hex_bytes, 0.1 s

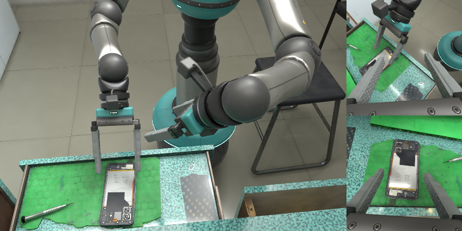R -132 637 415, 4 72 -70, -100 1 -5, 80. L -20 500 431, -54 72 42, 61 0 79, 80. Camera 1389, -1 74 67, 100 1 0

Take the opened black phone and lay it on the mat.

8027EC70787E80277E000800800800800800800000
